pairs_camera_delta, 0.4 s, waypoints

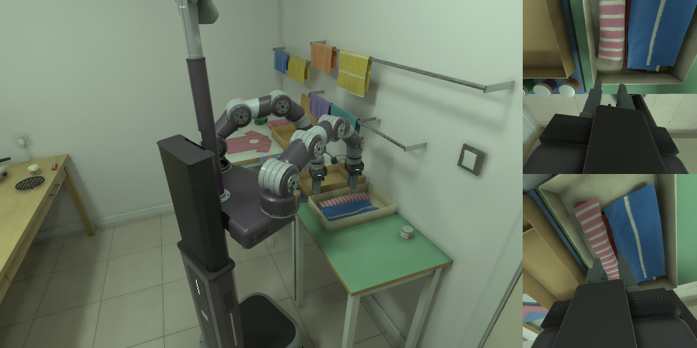R 431 49 1457, 9 85 51, 10 50 -86, 30. L 259 74 1445, 7 86 50, 10 50 -86, 30. Base. Camera 927, -6 -86 -50

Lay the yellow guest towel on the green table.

R: position x=+0 y=+0 z=+1 rotation rx=-0.1 ry=+0.0 rz=+0.0 | L: position x=+0 y=+0 z=+1 rotation rx=+0.0 ry=+0.0 rz=-0.1 | base forward=+0 left=+114 turn_left=-6.9
